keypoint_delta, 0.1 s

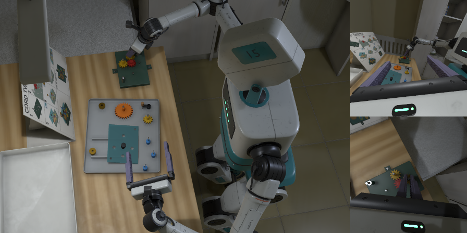R -110 1766 1318, -38 91 17, 41 0 91, 10. L -19 1555 741, -12 10 99, 93 -33 15, 128. Base. Camera 1814, 4 87 49, 100 -5 0

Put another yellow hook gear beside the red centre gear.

R500502500495500489505500511 L500500500500500500500500500 B500500500
